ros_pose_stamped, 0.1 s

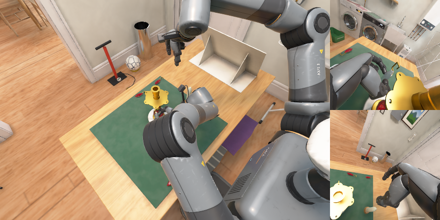R 573 -133 362, 0 0 -100, 87 -50 0, 33, tips 17 13 123, 27 80 125, 6 44 75, -13 40 67. L 526 34 145, 80 31 -51, 46 -86 20, 5, tips 17 -29 108, 25 -58 109, 6 -44 68, -13 -41 61. Camera 240 243 762, 39 -37 -84, -72 -70 -3
right_pose: {position: {x: 0.5731, y: -0.1330, z: 0.3615}, orientation: {x: -0.867, y: -0.499, z: -0.001, w: 0.000}}
right_gripper: {position: 0.0329}
right_thumb: {thumb_x: 0.0168, thumb_y: 0.0126, thumb_z: 0.1232}
right_index: {index_x: 0.0266, index_y: 0.0802, index_z: 0.1252}
right_middle: {middle_x: 0.0056, middle_y: 0.0438, middle_z: 0.0746}
right_ring: {ring_x: -0.0131, ring_y: 0.0402, ring_z: 0.0665}
left_pose: {position: {x: 0.5255, y: 0.0336, z: 0.1453}, orientation: {x: -0.828, y: -0.259, z: -0.496, w: 0.032}}
left_gripper: {position: 0.0054}
left_thumb: {thumb_x: 0.0171, thumb_y: -0.0292, thumb_z: 0.1080}
left_index: {index_x: 0.0249, index_y: -0.0578, index_z: 0.1092}
left_middle: {middle_x: 0.0056, middle_y: -0.0442, middle_z: 0.0683}
left_ring: {ring_x: -0.0133, ring_y: -0.0409, ring_z: 0.0609}

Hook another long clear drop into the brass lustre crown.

right_pose: {position: {x: 0.5730, y: -0.1328, z: 0.3616}, orientation: {x: -0.867, y: -0.499, z: -0.001, w: 0.000}}
right_thumb: {thumb_x: 0.0168, thumb_y: 0.0123, thumb_z: 0.1233}
right_index: {index_x: 0.0263, index_y: 0.0804, index_z: 0.1252}
right_middle: {middle_x: 0.0056, middle_y: 0.0439, middle_z: 0.0743}
right_ring: {ring_x: -0.0133, ring_y: 0.0402, ring_z: 0.0661}
left_pose: {position: {x: 0.5300, y: 0.0300, z: 0.1456}, orientation: {x: -0.828, y: -0.264, z: -0.493, w: 0.031}}
left_gripper: {position: 0.0000}
left_thumb: {thumb_x: 0.0187, thumb_y: -0.0315, thumb_z: 0.1070}
left_index: {index_x: 0.0249, index_y: -0.0545, index_z: 0.1077}
left_middle: {middle_x: 0.0056, middle_y: -0.0443, middle_z: 0.0680}
left_ring: {ring_x: -0.0134, ring_y: -0.0414, ring_z: 0.0605}
